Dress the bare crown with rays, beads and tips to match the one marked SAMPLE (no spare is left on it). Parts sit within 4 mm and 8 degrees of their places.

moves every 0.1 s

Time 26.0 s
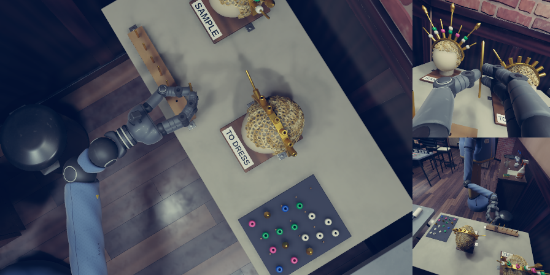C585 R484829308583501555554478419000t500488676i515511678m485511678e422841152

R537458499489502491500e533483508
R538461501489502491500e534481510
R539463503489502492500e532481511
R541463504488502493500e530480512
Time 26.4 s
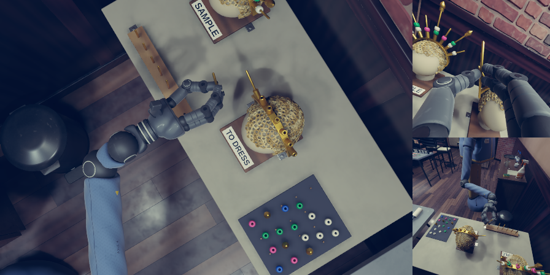C585 R498816309585500553549461422000t500488676i515511678m485511678e435834155

R542466505489502493500e529479512
R540474507491502494500e525480512
R538484509494501496500e521483511
R528493509497500498500
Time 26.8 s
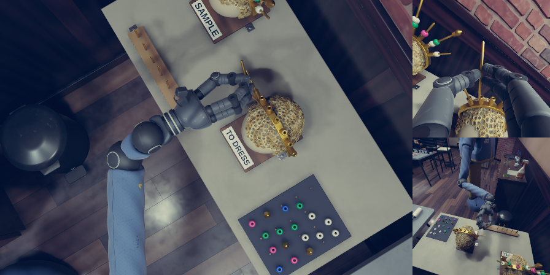C585 R518805313586500550543447427000t500488676i515511678m485511678e446826159

R519498506
R508500503
R502499500
R499498499500500500500
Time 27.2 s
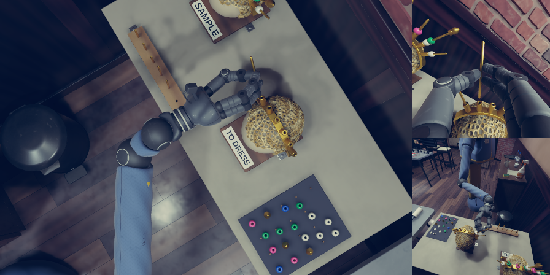C585 R521806314586500551543446427000t500488676i515511678m485511678e447824161

hold
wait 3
Ri500493497
hold
R498497498
